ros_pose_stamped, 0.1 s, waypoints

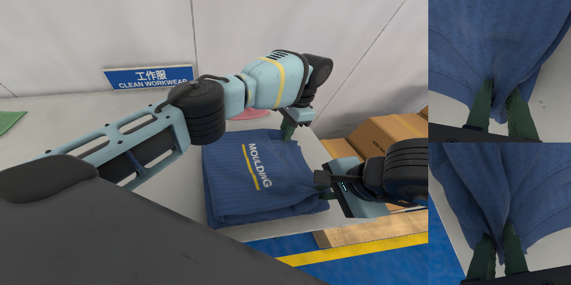R 422 -180 882, 18 10 -98, 85 48 20, 10. L 594 -75 882, -15 -9 -98, 86 48 -18, 18. Base. Head 22 52. Camera 197 28 1265, 57 23 -79, 37 -93 0
right_pose: {position: {x: 0.4220, y: -0.1798, z: 0.8819}, orientation: {x: 0.503, y: 0.858, z: 0.087, w: 0.053}}
right_gripper: {position: 0.0105}
left_pose: {position: {x: 0.5941, y: -0.0747, z: 0.8820}, orientation: {x: -0.503, y: -0.860, z: 0.076, w: 0.045}}
left_gripper: {position: 0.0178}
base: {forward: 0.0000, left: 0.0000, turn_left: 0.000}
head: {pan: 0.384, tilt: 0.909}

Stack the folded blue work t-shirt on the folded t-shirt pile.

right_pose: {position: {x: 0.4222, y: -0.1799, z: 0.8821}, orientation: {x: 0.506, y: 0.857, z: 0.087, w: 0.050}}
right_gripper: {position: 0.0194}
left_pose: {position: {x: 0.5933, y: -0.0728, z: 0.8820}, orientation: {x: -0.502, y: -0.860, z: 0.074, w: 0.043}}
left_gripper: {position: 0.0200}
base: {forward: -0.0002, left: -0.0006, turn_left: 0.000}
head: {pan: 0.376, tilt: 0.910}
